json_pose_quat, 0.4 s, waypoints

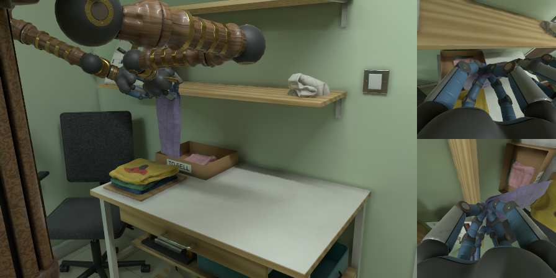R 699 133 403, 84 21 -50, -49 69 -53, 3, tips 0 -11 178, 13 2 178, 0 11 178, -10 -1 178. L 698 229 403, 78 -43 -46, 17 -56 81, 2, tips 0 11 177, 11 3 176, -3 -11 176, -12 -1 176. Base. Camera -364 -878 617, 76 59 -28, 61 -79 -4
{"right": {"position": [0.699, 0.133, 0.403], "rotation": [0.490, -0.378, 0.778, -0.105], "gripper": 0.003, "thumb": [0.000, -0.011, 0.178], "index": [0.013, 0.002, 0.178], "middle": [0.000, 0.011, 0.178], "ring": [-0.010, -0.001, 0.178]}, "left": {"position": [0.698, 0.229, 0.403], "rotation": [0.386, 0.809, 0.271, 0.350], "gripper": 0.002, "thumb": [0.000, 0.011, 0.177], "index": [0.011, 0.003, 0.176], "middle": [-0.003, -0.011, 0.176], "ring": [-0.012, -0.001, 0.176]}, "base": [0.000, 0.000, 0.000]}

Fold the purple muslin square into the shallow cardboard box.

{"right": {"position": [0.716, 0.143, 0.370], "rotation": [0.509, -0.376, 0.767, -0.109], "gripper": 0.000, "thumb": [0.000, 0.011, 0.163], "index": [-0.019, 0.000, 0.155], "middle": [0.000, -0.021, 0.154], "ring": [0.021, 0.000, 0.155]}, "left": {"position": [0.717, 0.239, 0.370], "rotation": [0.376, 0.800, 0.275, 0.377], "gripper": 0.000, "thumb": [0.000, -0.008, 0.164], "index": [-0.016, 0.000, 0.156], "middle": [0.000, 0.017, 0.155], "ring": [0.015, 0.000, 0.157]}}
